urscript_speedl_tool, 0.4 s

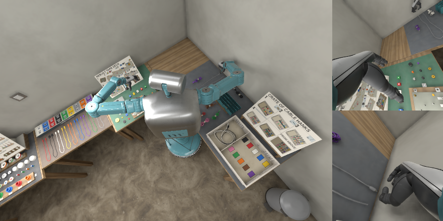R 331 1377 988, 13 99 5, -35 0 94, 11, tips 17 29 106, 17 65 108, 7 44 74. L -498 1142 753, 0 100 0, -51 0 -86, 96, tips 15 12 123, 21 -106 124, 4 -106 125. Base. Camera 1450, -16 91 38, 98 17 0

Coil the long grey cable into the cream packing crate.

speedl(in_tool([0.007, 0.001, 0.044, 0.00, 0.00, 0.00]), a=5) # right
rq_move(225) # right
set_thumb([0.000, 0.000, 0.000]) # right
set_index([0.000, 0.000, 0.000]) # right
set_middle([0.000, 0.000, 0.000]) # right
speedl(in_tool([0.000, 0.000, 0.000, 0.00, 0.00, 0.00]), a=5) # left
rq_move(0) # left
set_thumb([0.000, 0.000, 0.000]) # left
set_index([0.000, 0.000, 0.000]) # left
set_middle([0.000, 0.000, 0.000]) # left
set_base([0.000, 0.000, 0.000])
